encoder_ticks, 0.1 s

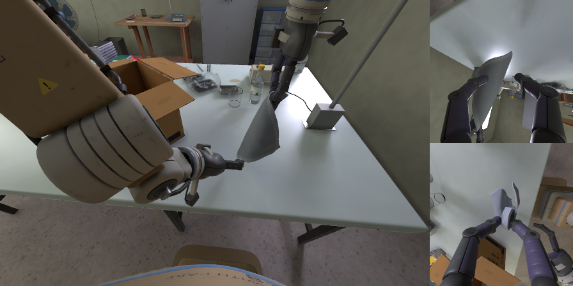R joints 143 -9 -135 60 -68 64 -28, 463 -108 1095, 9 3 -100, -100 -3 -9, 0, tips 0 -7 147, 0 10 148. L joints 132 -3 -109 139 -59 -35 125, 348 -1 961, 60 -43 -68, 38 89 -24, 47, tips 0 32 146, 0 -32 147. Torso joints 427. Head 5 48. Camera 107 7 1294, 66 6 -75, 9 -100 0
3674,1948,518,2729,1269,2775,1724,0,0,-7,147,0,10,148,3550,2011,803,3627,1376,1654,3471,47,0,32,146,0,-32,147,427,2106,2595

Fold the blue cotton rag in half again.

3674,1948,518,2729,1269,2775,1724,1,0,10,139,0,-13,136,3550,2011,803,3627,1376,1653,3471,47,0,32,146,0,-32,147,427,2106,2595
